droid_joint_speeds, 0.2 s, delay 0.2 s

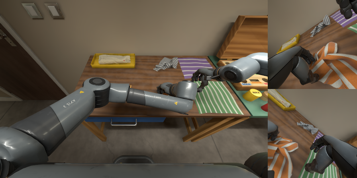R joints 106 107 -125 111 -99 32 -151, 512 -363 972, 1 -1 -100, 100 1 1, 50, tips 17 14 124, 27 79 125, 6 80 124, -16 80 121. L joints 72 0 -85 82 36 -97 117, 486 -198 891, 1 0 -100, -95 -32 -1, 45, tips 16 -16 123, 26 -77 124, 6 -78 125, -15 -78 121. Torso joints 669. Base. Head 0 52. Camera 125 0 1416, 62 0 -79, 0 -100 0

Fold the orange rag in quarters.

[0.00, 0.00, 0.00, 0.00, 0.00, 0.00, 0.00, 0.48, 0.000, 0.000, 0.000, 0.000, 0.000, 0.000, 0.000, 0.000, 0.000, 0.000, 0.000, 0.000, -0.01, -0.01, -0.02, -0.01, -0.01, 0.01, 0.01, 0.54, 0.000, 0.000, 0.000, 0.000, 0.000, 0.000, 0.000, 0.000, 0.000, 0.000, 0.000, 0.000, 0.000, 0.000, 0.000, 0.00, 0.00, 0.00]
